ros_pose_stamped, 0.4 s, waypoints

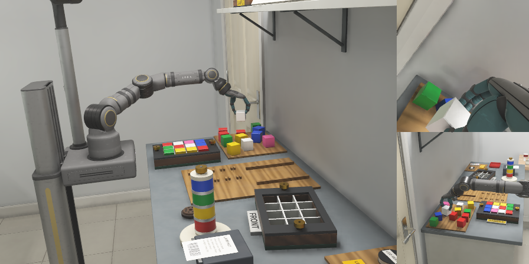R 679 167 1038, 11 -4 -99, 94 -33 12, 36, tips 13 15 104, 17 63 105, 3 64 105. Base. Camera 210 -1628 1493, 14 95 -28, 98 -16 -7
pose: {position: {x: 0.6790, y: 0.1667, z: 1.0376}, orientation: {x: 0.816, y: 0.575, z: 0.033, w: 0.049}}
gripper: {position: 0.0362}
thumb: {thumb_x: 0.0130, thumb_y: 0.0147, thumb_z: 0.1045}
index: {index_x: 0.0173, index_y: 0.0634, index_z: 0.1051}
middle: {middle_x: 0.0035, middle_y: 0.0636, middle_z: 0.1050}
base: {forward: 0.0000, left: 0.0000, turn_left: 0.000}

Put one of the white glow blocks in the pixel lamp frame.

pose: {position: {x: 0.6793, y: 0.1648, z: 1.0378}, orientation: {x: 0.816, y: 0.575, z: 0.034, w: 0.049}}
gripper: {position: 0.0215}
thumb: {thumb_x: 0.0140, thumb_y: 0.0281, thumb_z: 0.1022}
index: {index_x: 0.0178, index_y: 0.0546, index_z: 0.1038}
middle: {middle_x: 0.0036, middle_y: 0.0589, middle_z: 0.1040}
base: {forward: 0.0000, left: -0.0621, turn_left: -0.002}
